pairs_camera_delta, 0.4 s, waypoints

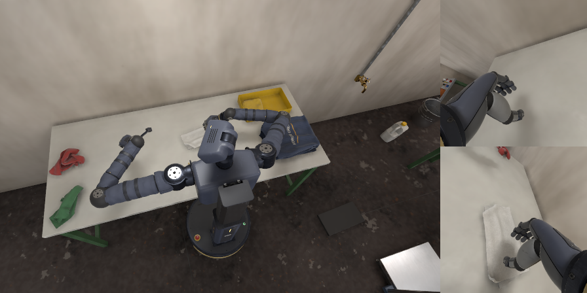R -59 -110 1534, -8 49 87, -98 -21 3, 50, tips 15 14 124, 21 79 125, 4 79 125, -13 80 122, -27 81 109. L -526 -2 1369, -12 46 88, 81 56 -18, 50, tips 15 -15 124, 21 -79 125, 4 -79 125, -13 -80 122, -28 -81 109. Base. Camera 2170, 5 -50 -87

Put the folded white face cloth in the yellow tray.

R: position x=-33 y=-4 z=+6 rotation rx=+1.1 ry=-9.2 rz=-15.6 grip=+1 thumb thumb_x=+0 thumb_y=+0 thumb_z=+0 index index_x=+0 index_y=+0 index_z=+0 middle middle_x=+0 middle_y=+0 middle_z=+0 ring ring_x=+0 ring_y=+1 ring_z=+0 little little_x=+0 little_y=-1 little_z=+0 | L: position x=-112 y=+76 z=-52 rotation rx=+1.4 ry=-11.0 rz=-16.1 grip=+1 thumb thumb_x=+0 thumb_y=+0 thumb_z=+0 index index_x=+0 index_y=+0 index_z=+0 middle middle_x=+0 middle_y=+1 middle_z=+0 little little_x=+0 little_y=+0 little_z=+0 | base forward=+0 left=+0 turn_left=+0.0
